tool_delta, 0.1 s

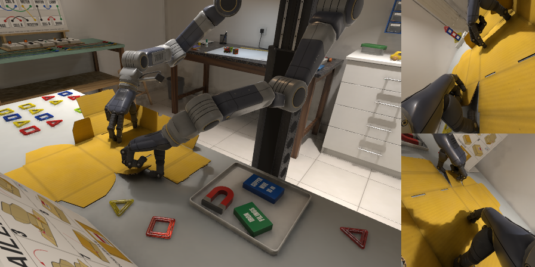R -234 394 743, -1 100 -2, -31 -2 -95, 91, tips 14 -9 123, 23 99 126, 6 97 124, -10 41 65, -21 40 59. L -145 402 531, -27 94 -20, 94 21 -25, 29, tips 16 -16 107, 16 -78 107, 6 -44 74, -10 -41 66, -22 -39 60. Base. Camera 1209, 1 47 88, 100 -3 0

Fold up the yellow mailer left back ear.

R500495521500501500485t501505501i500500500m500501502r500500499l500500500 L507483500501500500499t500500500i500501501m500500500r500501500l500500500 B500500500
